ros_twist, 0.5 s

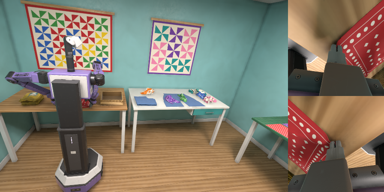R 318 -96 20, 30 31 -90, -63 -65 -43, 2. L 309 237 19, 32 -30 -90, 65 -62 44, 2. Base. Camera -1306 -418 881, 90 -19 -39, -17 -98 9

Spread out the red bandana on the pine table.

right_twist: {linear: {x: -0.002, y: 0.000, z: -0.001}, angular: {x: 0.00, y: 0.00, z: 0.00}}
right_gripper: {position: 0.000}
left_twist: {linear: {x: -0.002, y: 0.001, z: 0.000}, angular: {x: 0.00, y: 0.00, z: 0.00}}
left_gripper: {position: 0.000}
cmd_vel: {linear: {x: 0.000, y: 0.000}, angular: {z: 0.000}}
